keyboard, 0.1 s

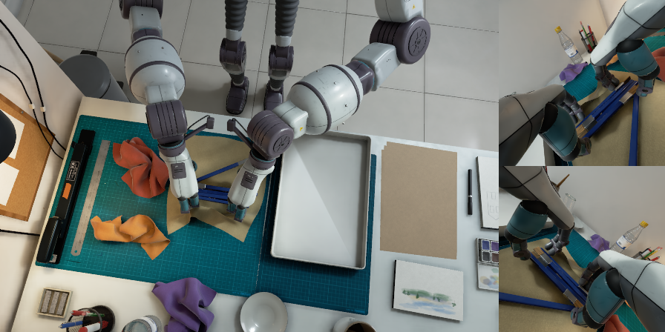R -153 1009 237, -1 100 -1, 10 -1 -99, 49, tips 22 21 153, 29 92 155, 6 90 154. L -9 1006 218, 0 100 0, 38 0 93, 42, tips 22 -29 152, 29 -91 154, 6 -92 154. Base. Camera 1038, 1 96 29, 100 -1 0

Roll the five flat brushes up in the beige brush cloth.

R> x5 thumb 0 1 0 L> x9 thumb 0 -2 0 index 0 1 0 middle 0 1 0
